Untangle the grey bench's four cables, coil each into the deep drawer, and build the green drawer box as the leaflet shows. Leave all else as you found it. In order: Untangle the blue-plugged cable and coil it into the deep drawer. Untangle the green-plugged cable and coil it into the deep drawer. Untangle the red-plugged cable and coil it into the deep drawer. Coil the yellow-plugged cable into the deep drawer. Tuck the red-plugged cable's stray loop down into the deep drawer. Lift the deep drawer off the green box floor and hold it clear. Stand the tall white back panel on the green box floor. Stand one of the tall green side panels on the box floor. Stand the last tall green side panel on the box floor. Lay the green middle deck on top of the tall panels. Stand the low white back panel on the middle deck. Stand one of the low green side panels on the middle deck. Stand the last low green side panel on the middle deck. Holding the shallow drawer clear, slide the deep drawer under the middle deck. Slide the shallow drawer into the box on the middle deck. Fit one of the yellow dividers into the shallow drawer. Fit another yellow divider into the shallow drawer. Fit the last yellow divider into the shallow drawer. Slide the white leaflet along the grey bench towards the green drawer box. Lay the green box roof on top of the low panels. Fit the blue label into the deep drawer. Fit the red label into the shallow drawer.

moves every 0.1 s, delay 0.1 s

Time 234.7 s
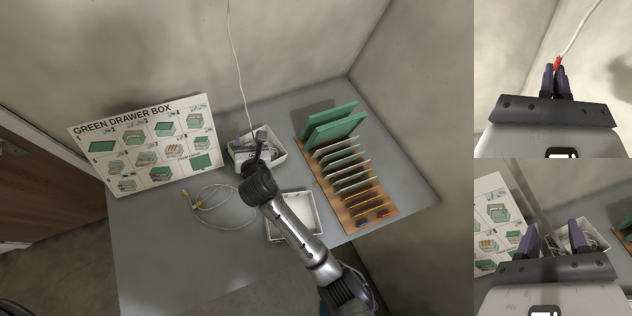C566 R508644331489531594599500512050e565651228 L514470337559561553421527556005e432494281 E517566

R500500500500500500460
R500500500500500500460
R500500500500500500460
R500500500500500500462
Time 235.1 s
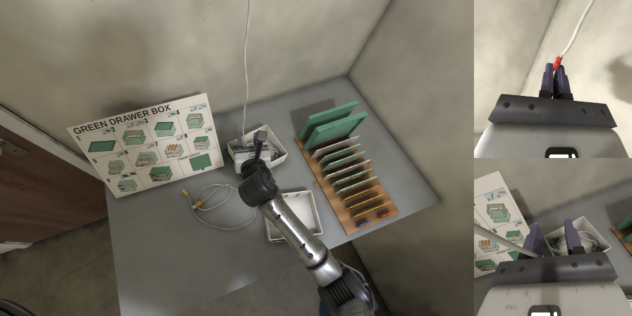C566 R508644331489531594599500512034e565651228 L514470337559561553421527556005e432494281 E517566

hold
hold
hold
hold
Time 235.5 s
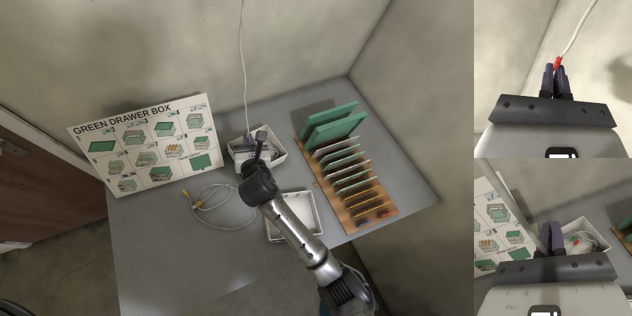C566 R508644331489531594599500512002e565651228 L514470337559561553421527556005e432494281 E517566

hold
hold
hold
R503510506 L503510505497498501500
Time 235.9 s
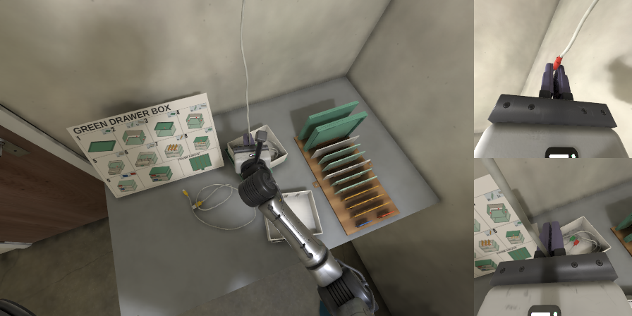C566 R508644331489531594599500512002e565651228 L514470337559561553421527556005e432494281 E517566

R507520512e498501499 L506522509493497502500e505503504
R506526510 L504529506492496503500
R504529504 L501530501493496503500
R509528505 L507530503493496502500
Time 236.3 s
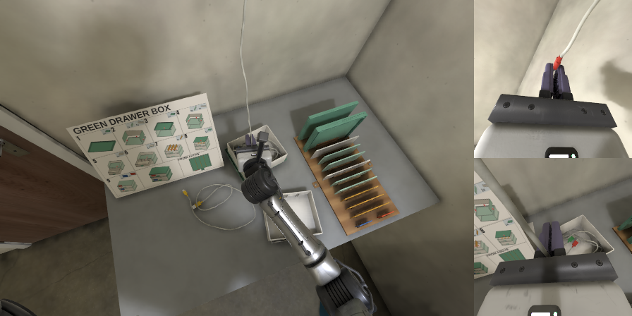C566 R510653334489531594599500512002e564652227 L516480339554568550418529549005e433495283 E517566

R519523511 L516526508493496502500
R527517517 L525520513493496503500
R530513520 L528516516493495503500
R529514519 L526516516493495502500
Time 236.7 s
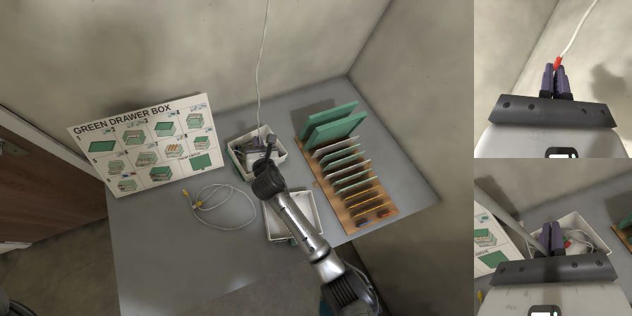C566 R519663340489531594599500512002e567651227 L523490343549575545414531541005e439498286 E517566

R525516518 L522518514493495502500e536509502
R522521515 L519523511493496502500e530510502
R520524513 L518526509493496502500e525512504
R517524510 L514526507493495502500e520512505
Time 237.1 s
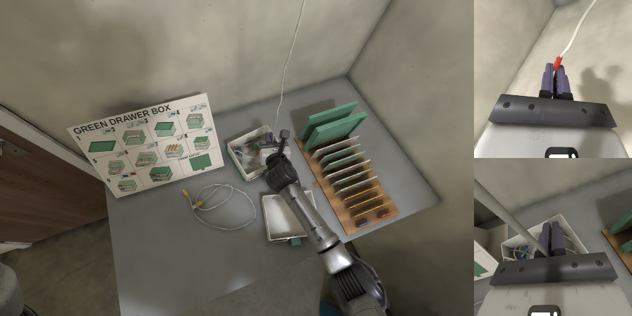C566 R530671348489531594599500512002e571649230 L533499349543581540411533531005e455503288 E517566

R512519507500500500523 L510521503494496502500
R506511503 L505512501496498501500
L502504500
hold
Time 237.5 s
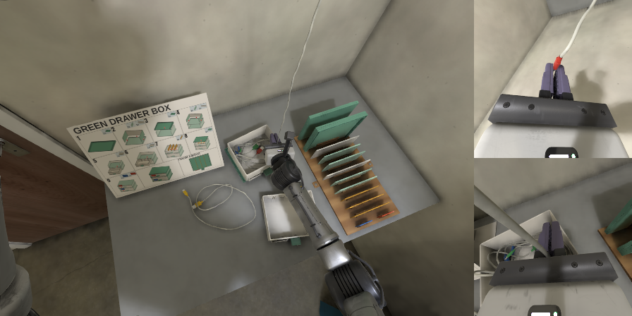C566 R534677350489531594599500512003e569649232 L537507350540585535409533524005e462507290 E517566

hold
hold
R500501497500500500540
R502499486500500500540
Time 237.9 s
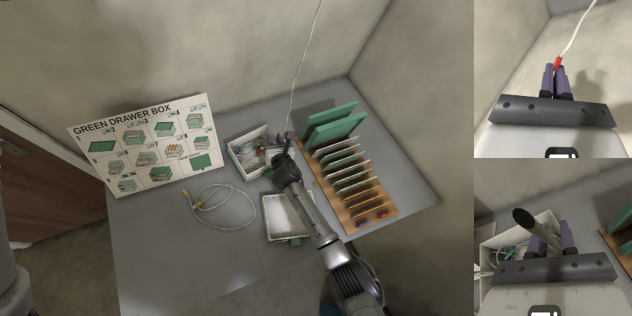C566 R534677350489532594599500512029e569648232 L537507350540585535409533524005e462507290 E517566

R504497472500500500540
R505494461500501500540e516511465
R505489459500500500533e518509463
R504475471
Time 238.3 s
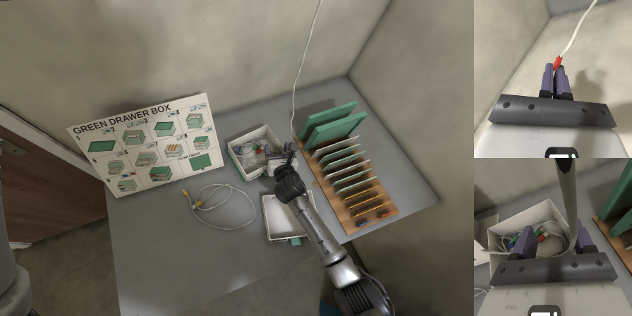C566 R536675337489532594599500511065e575651222 L537507350540585535409533524005e462507290 E517566

R503461486
R500454503
R498457512500500500465
R497467519
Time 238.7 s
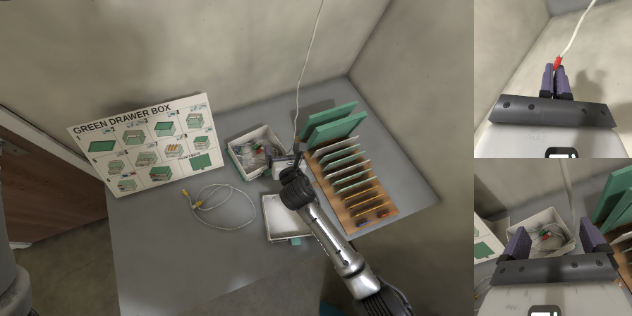C566 R536659332489532594599500512085e584649218 L537507350540585535409533524005e462507290 E517566

R498480520
R498491513
hold
hold
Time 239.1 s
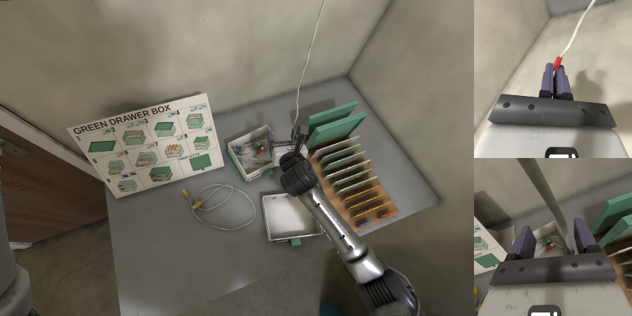C566 R536651339489532594599500511063e585645227 L537507350540585535409533524005e462507290 E517566

R500500499501500500460
R500500500501500500460
R500500500500500500460
hold
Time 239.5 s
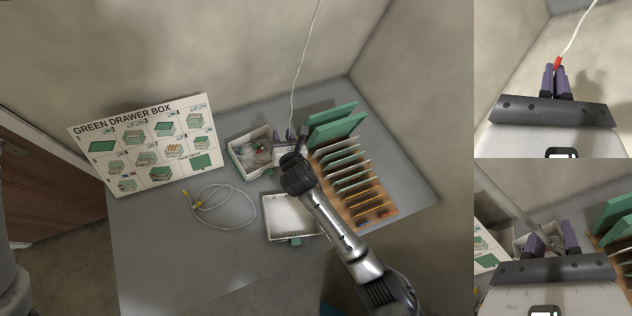C566 R536652339489531594599500511028e585645227 L537507350540585535409533524005e462507290 E517566

hold
hold
hold
hold
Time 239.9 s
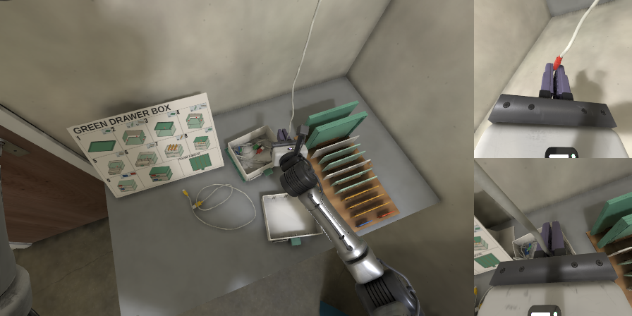C566 R536651339489532594599500512003e585645227 L537507350540585535409533524005e462507290 E517566

hold
hold
R501508510 L501508507498497500500
R503516519 L502517514496494500500
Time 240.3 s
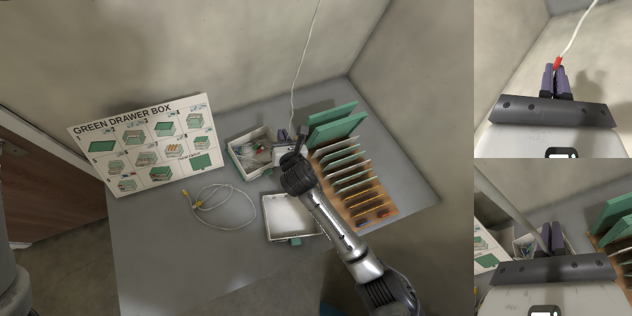C566 R536652339489532594599500511003e585645227 L537507351540585535409533524005e462507290 E517566

R505522521e486502508 L503525515495493500500
R505527518e484503506 L503528512495492500500
R500529514 L499529509495492501500
R495525514 L493526508495493500500
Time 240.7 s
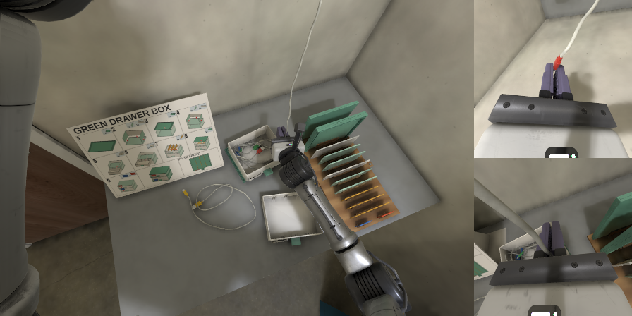C566 R538663348489532594599500512003e580645231 L538518356536587533407534511005e465512293 E517566

R486519520 L485520514495493500500
R480514526 L479515521495493500500
R481512526 L479515520495493500500e494507507
R485515521 L482517514495493500500
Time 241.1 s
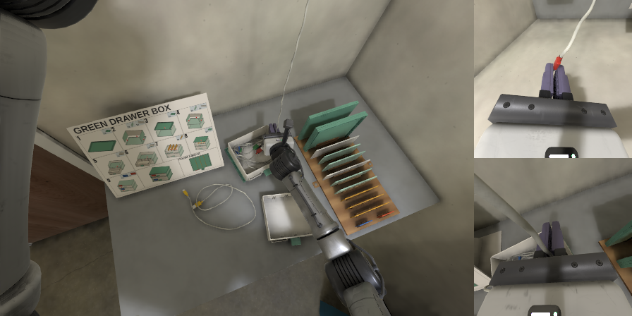C566 R531671358489531594599500512003e569645238 L531527363532590530406534498005e461516297 E517566

R488517515 L485518509495493500500
R490516512500501500522 L488517506495494500500
R494510507 L493510503497496500500
hold
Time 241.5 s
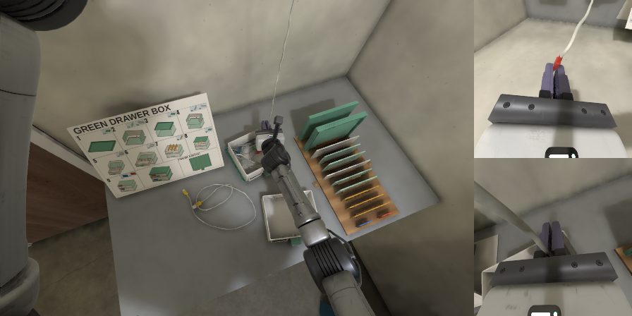C566 R526677364489531594599500511003e556643244 L525534367530592526407534487005e457519300 E517566

hold
L501500500
hold
R501499498500500500540
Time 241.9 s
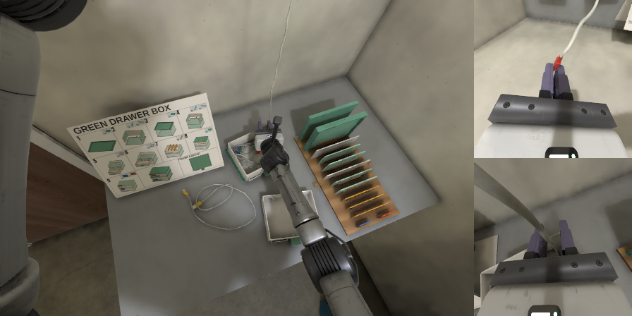C566 R526677364490531594599500511025e554643245 L525534367529592526407534486005e456519301 E517566

R503496488500500500540
R505491479500500500540
R505478479500500500540
R503465486500499500533
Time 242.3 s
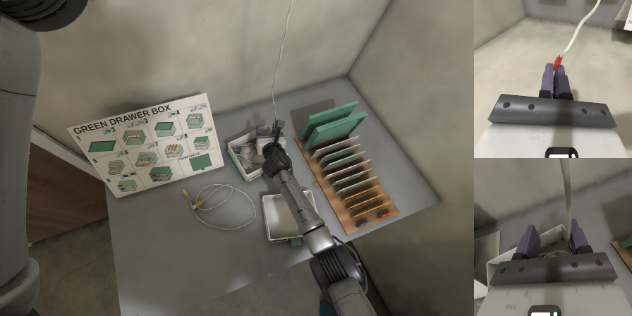C566 R528674358490532594599500511056e560645240 L525535367529592526407534486005e456519301 E517566

R501457494e526495500
R500455499500500500480e518491506
R498456507e513486514
R499459515e508483520
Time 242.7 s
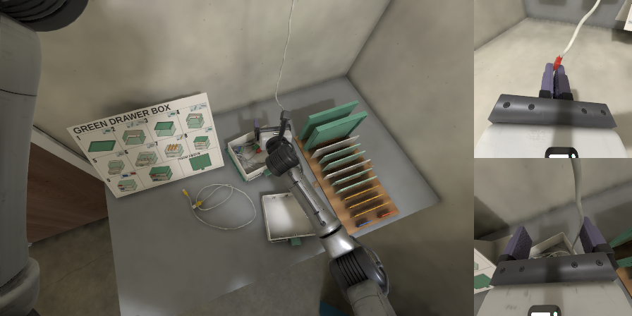C566 R528656355489532594599500511085e571644239 L525534367529592526407534486005e457519301 E517566

R499470519e501484521
R497481518
R498492511
hold
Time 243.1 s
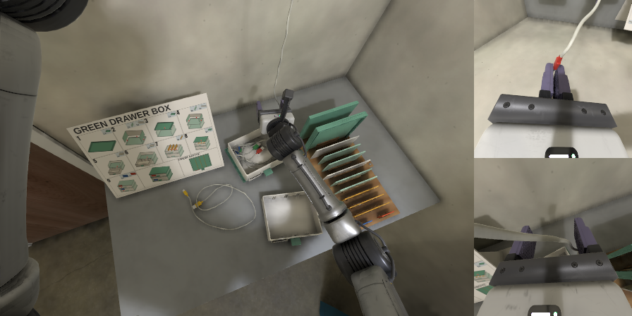C566 R527645363489531594599500511063e572637247 L525534367529592526407534486005e457519301 E517566

hold
R500500500500500500460
R500499500500500500460
R500499500500500500460
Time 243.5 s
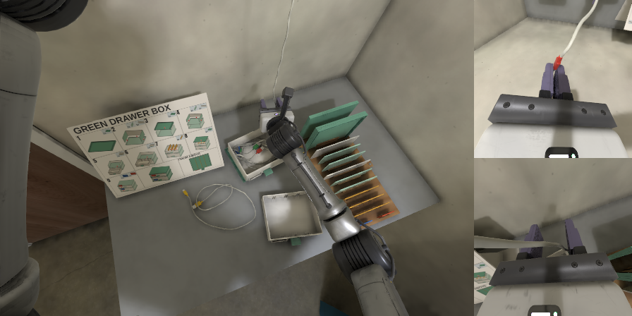C566 R527644363489532594599500511036e572636248 L525534367529592526407534486005e457519301 E517566

hold
hold
hold
hold
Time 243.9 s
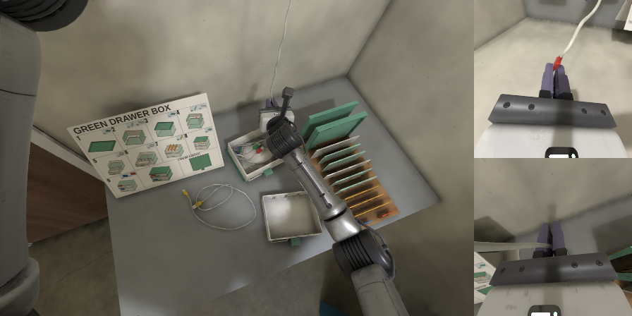C566 R527644363489532594599500511003e572636248 L525534367529592526407534486005e457519301 E517566

hold
hold
hold
R497511505 L496511505498497501500
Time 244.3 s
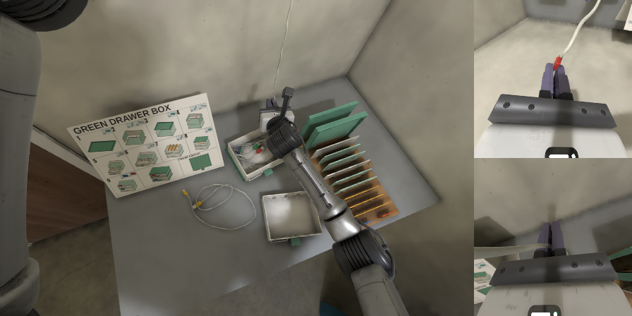C566 R527644363489532594599500511003e572636248 L525534367529592526407534486005e457519301 E517566

R495523509 L493523509496493501500
R496528510 L493530510495491501500
R498528508 L495529507496491501500
R492526499 L489527499496492501500e483502505
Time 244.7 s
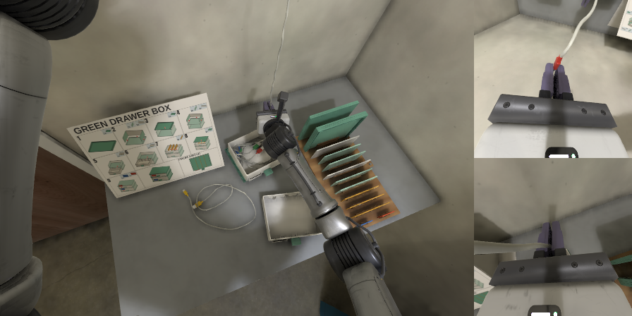C566 R526654367489531594599500511003e567637249 L522544371525594524408531475005e456523303 E517566

R481523489 L479523489496492501500e466494503
R473518483 L469518482495491501500e455491501
R470514480 L467515478495492501500e454490499
R472514481 L469515479495492501500e460493498
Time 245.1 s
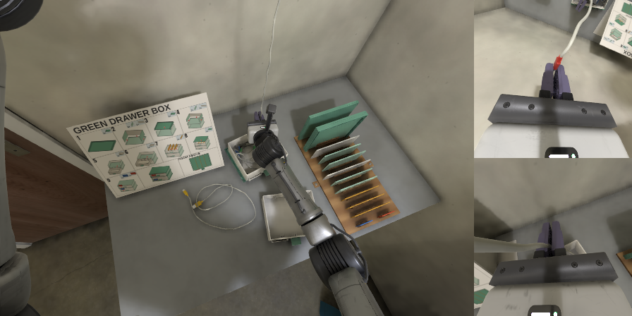C566 R517663362489532594599500511003e559641246 L512554365521595521412528461005e443521305 E517566

R476517482 L473517481495492501500e468497498
R479521485 L476521483495492502500e472500498
R480524487 L477525485495491502500e476502498
R482523490 L481523488495491501500e481503499
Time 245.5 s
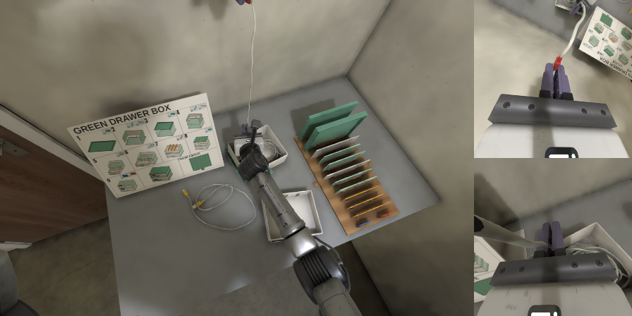C566 R507671355489531594599500511003e550647240 L501563357517597517417523449005e427520304 E517566

R487519492500500500522 L485519491495492501500e486504500
R494510496 L492511496e493502500
L498504499499499500500
hold
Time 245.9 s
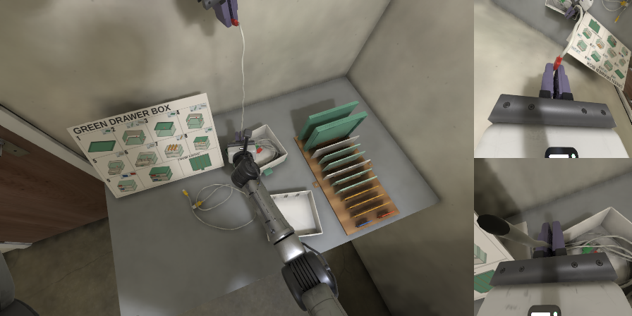C566 R502677352489531594599500511009e543649236 L496569354515598513422519440005e421521303 E517566

hold
hold
R500499499500500501540
R500491494500500501540
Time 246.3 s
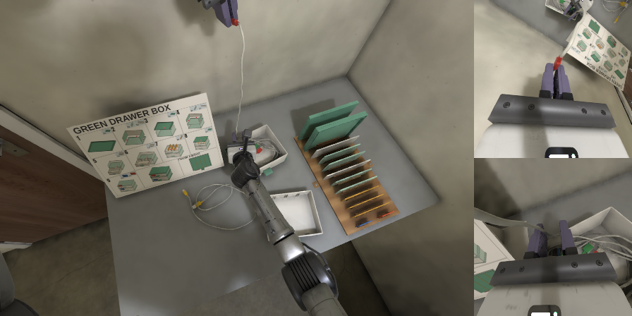C566 R502677352489531594599500511029e543649236 L496569354515598513422520440005e421521303 E517566

R501482489500500500540e510505491
R501470491500500499540
R500462497500500500533
R499459504500500500500
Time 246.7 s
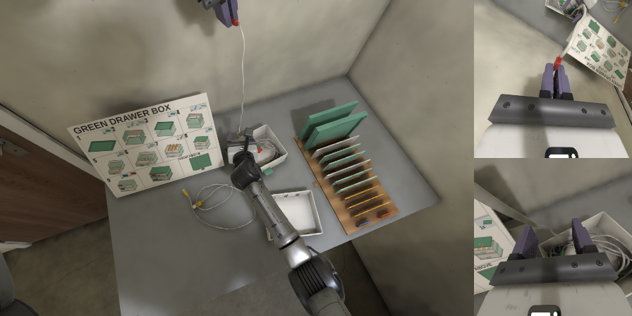C566 R502668348489532594599500512065e547650234 L496569354515598513422520440005e421521303 E517566

R499461508500500500480
R498470512
R499481513
R499491508
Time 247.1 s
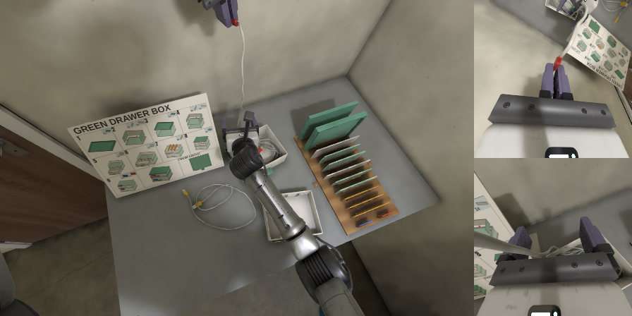C566 R502653352489532594599500512085e552647240 L496569354515598513422520440005e421521303 E517566

hold
R500501500
R500500500500500500460
R500500501500500500460
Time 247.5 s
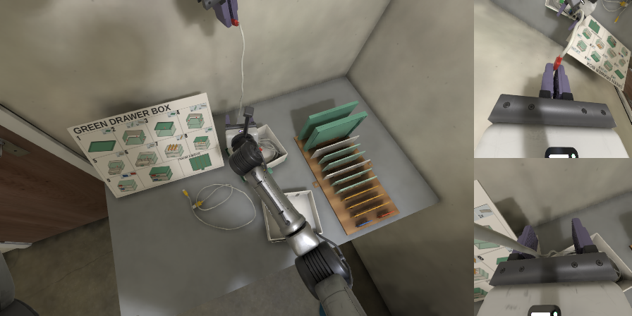C566 R501652353489532594599500512056e551645242 L496569354515598513422520440005e421521303 E517566

R500500500500500500460
R500500500500500500460
R500500500500500500466
hold
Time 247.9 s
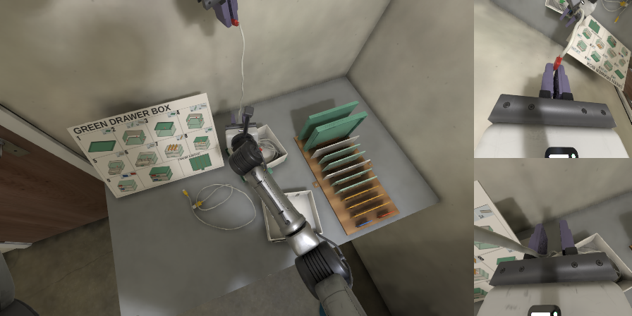C566 R501652354489532594599500512020e551645242 L496569354515598513422520440005e421521303 E517566

hold
hold
hold
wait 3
R497511499 L495510498499496501500
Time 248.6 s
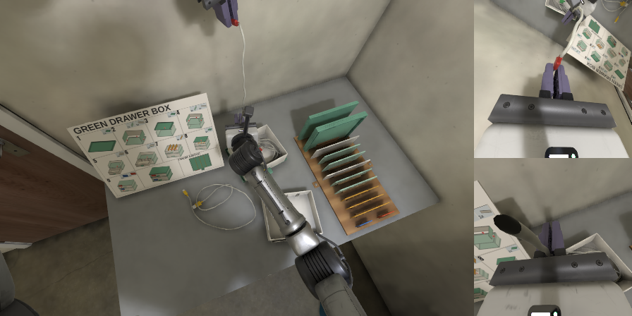C566 R501652354489532594599500512003e551645242 L496569354515598513422520440005e421521303 E517566

R493522498e486506493 L491521497497493502500
R491528498 L489528497497492502500
R494527499 L491528497497492502500
R502524493 L498525491497492502500e501503502
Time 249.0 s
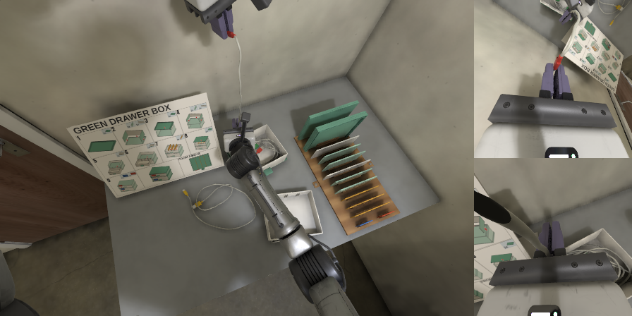C566 R499659353489532594599500512003e547647240 L493577353512599511427516433005e419523304 E517566

R510521484 L506522482497492502500e506498500
R516518477 L513517474497492502500
R519514475 L516513472497492502500
R518513477 L515513475497492502500
